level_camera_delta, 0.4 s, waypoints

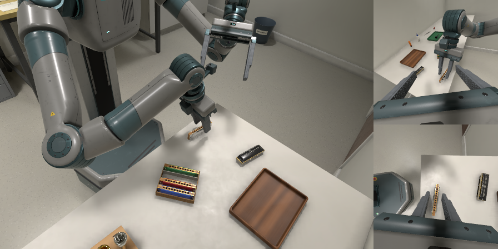R 98 588 565, 27 94 22, 63 0 -78, 39. L 149 429 644, -16 56 -81, -98 0 20, 128. Camera 627, 6 72 69, 100 -8 0

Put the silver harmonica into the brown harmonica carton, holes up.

R500505500500500500497 L500500500
